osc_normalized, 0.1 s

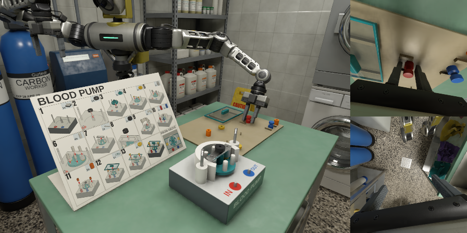R 295 -172 314, 0 0 -100, 0 100 0, 110. L 35 639 24, 36 -19 -91, 46 89 0, 32. Base. Camera 1026 580 440, -88 -26 -40, -29 96 1

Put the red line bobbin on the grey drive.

[0.000, 0.000, 0.000, 0.000, 0.000, 0.000, -1.00, 0.000, 0.000, 0.000, 0.000, 0.000, 0.000, 1.00, 0.000, 0.000, 0.000]
